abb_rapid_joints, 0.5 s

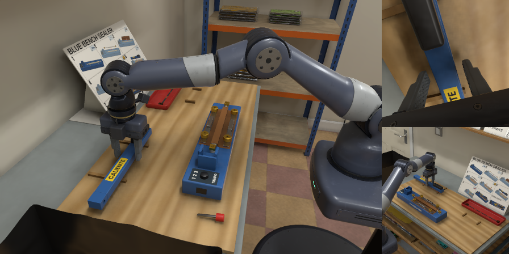R joints -17 69 26 0 85 -73, 694 195 914, 0 0 -100, -100 -1 0, 52. Torso joints 488. Base. Camera 381 759 1408, 20 -82 -54, -97 -25 2
MoveAbsJ [-17.0,69.4,25.8,0.1,84.9,-73.4], vmax, fine, tool0;
g_MoveTo 51.6;
Set_torso [488.1];
Set_base [0.0,0.0,0.0];

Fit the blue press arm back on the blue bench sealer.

MoveAbsJ [-17.0,69.6,25.9,0.1,84.7,-73.4], vmax, fine, tool0;
g_MoveTo 21.6;
Set_base [0.0,0.1,0.0];
